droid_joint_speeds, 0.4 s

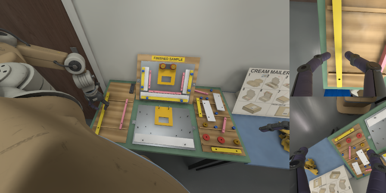R joints 128 20 -125 95 -66 33 71, 416 -222 294, 0 0 -100, 0 100 0, 126, tips 0 -74 146, 0 74 147. L joints 91 93 -126 122 -59 -17 -117, 179 481 56, 0 -1 -100, 63 -78 1, 30, tips 0 23 146, 0 -23 147. Torso joints 588. Base. Head 40 52. Camera 73 50 631, 47 39 -79, 64 -77 0

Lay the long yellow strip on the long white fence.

[0.00, 0.00, 0.00, 0.00, 0.00, 0.00, 0.00, 0.00, 0.000, 0.000, 0.000, 0.000, 0.000, 0.000, -0.02, -0.03, -0.01, -0.01, 0.03, 0.00, 0.00, 0.76, 0.000, 0.000, 0.000, 0.000, 0.000, 0.000, 0.000, 0.000, 0.000, 0.000, 0.00, 0.00]
